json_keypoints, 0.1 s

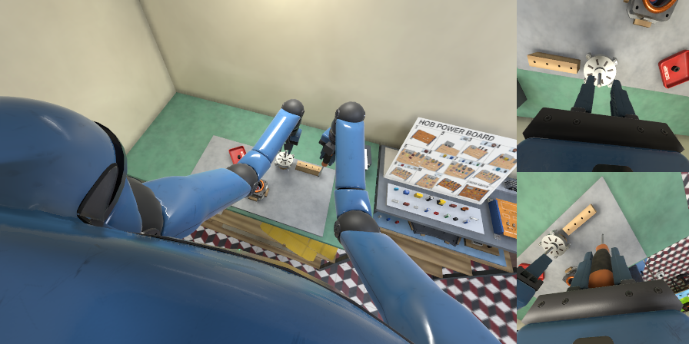R 600 -20 241, -1 0 -100, -34 -94 0, 30. L 630 154 161, -1 0 -100, -10 99 0, 30. Base. Head 25 60. Camera 91 28 912, 45 21 -87, 43 -90 0
{"right": {"points": [601.2, -19.6, 360.8, 608.8, 3.8, 240.7, 592.1, -43.4, 240.8]}, "left": {"points": [631.2, 153.8, 281.3, 627.9, 179.0, 161.5, 633.0, 129.5, 161.2]}, "base": [0.0, 0.0, 0.000], "head": [0.441, 1.053]}

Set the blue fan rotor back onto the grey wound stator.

{"right": {"points": [600.7, -19.5, 361.4, 607.4, 1.3, 241.3, 592.5, -40.6, 241.4]}, "left": {"points": [640.8, 151.1, 280.9, 638.3, 176.1, 161.0, 643.5, 126.7, 160.9]}, "base": [0.0, 0.1, 0.000], "head": [0.438, 1.053]}
